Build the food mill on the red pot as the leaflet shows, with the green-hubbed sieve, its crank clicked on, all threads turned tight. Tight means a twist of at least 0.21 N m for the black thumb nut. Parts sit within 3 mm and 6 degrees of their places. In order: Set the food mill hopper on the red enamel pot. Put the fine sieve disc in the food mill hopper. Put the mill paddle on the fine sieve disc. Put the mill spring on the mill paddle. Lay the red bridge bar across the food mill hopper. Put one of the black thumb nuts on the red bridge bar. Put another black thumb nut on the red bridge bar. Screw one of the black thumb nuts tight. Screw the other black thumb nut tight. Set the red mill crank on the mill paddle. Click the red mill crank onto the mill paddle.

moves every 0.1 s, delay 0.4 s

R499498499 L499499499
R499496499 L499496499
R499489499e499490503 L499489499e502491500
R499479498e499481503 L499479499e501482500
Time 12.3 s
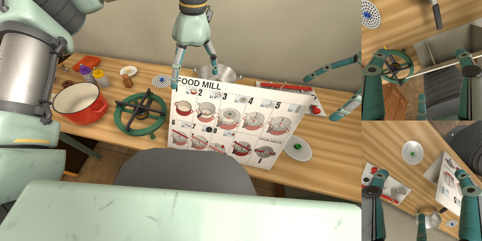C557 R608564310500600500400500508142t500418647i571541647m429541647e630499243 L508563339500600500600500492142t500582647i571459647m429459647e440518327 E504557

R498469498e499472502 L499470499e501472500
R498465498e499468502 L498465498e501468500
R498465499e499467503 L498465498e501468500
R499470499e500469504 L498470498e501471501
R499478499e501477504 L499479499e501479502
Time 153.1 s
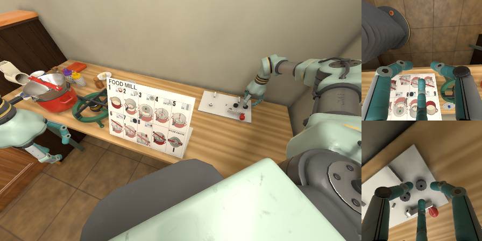C552 R605638389500600500514500401042t500471647i525514647m475515647e610553324 L408588293500600500401500488043t500530646i525485646m474485647e363550243 E476552

hold
Rt500505500i496498500m503498500
Rt500506500i495497500m504498500
Rt500506500m504498500
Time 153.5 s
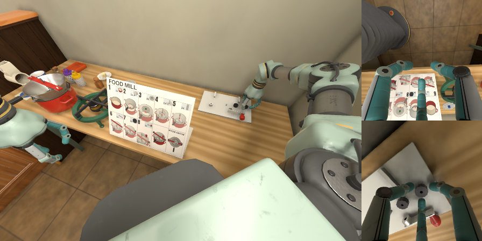C552 R605643389500600500514500401038t500473647i523513647m477513647e609555325 L408588293500600500401500488043t500530646i525485646m474485647e362550243 E476552

Rt500506500i495497500m504498500
Rt500506500i495497500m504497500
Rt500506500i495497500m504497500
Rt500503499i497498499m502499499
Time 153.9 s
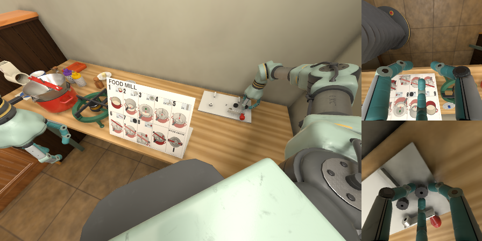C552 R605644389500600500514500401029t500479647i519511647m480512647e609555325 L408588293500600500401500488043t500530646i525485646m474485647e363550243 E476552

Rt500506496i492495495m508496496
Rt500510494i487492492m513493493
Rt500512494i486491491m514492492
Rt500511495i487491493m514492493
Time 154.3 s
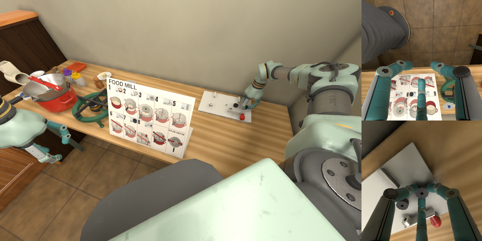C552 R605643389500600500514500401024t500482648i517510648m481511647e609555325 L408588293500600500401500488043t500530646i525485646m474485647e363550243 E476552

hold
hold
R496487499i487492493
R491476499
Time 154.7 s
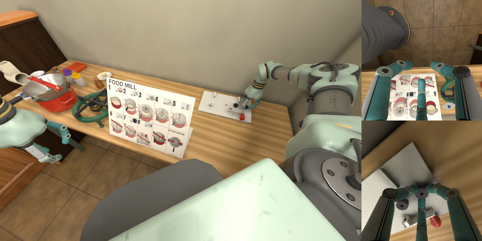C552 R605644389500600500514500401021t500483646i516510646m483510646e609555325 L408588293500600500401500488043t500530646i525485646m474485647e362550243 E476552

R474465501
R458461502
R443459503e487478510
R436459504e481476514
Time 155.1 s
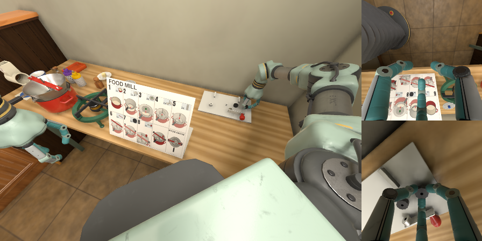C552 R604641389500600500514500401021t500483646i516509646m483510646e609554324 L408588293500600500401500488043t500530646i525485646m474485647e362549243 E476552

R434459504
R433460504
R434459504
R433459504
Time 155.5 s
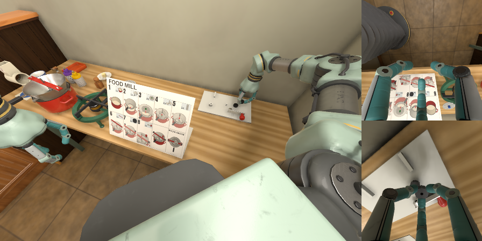C552 R590630391500600500514500401021t500483646i516509646m483510646e608548326 L407588293500600500401500488043t500530646i525485646m474485647e362550243 E476552

R434459504
R433459504
R433459504
R433459504
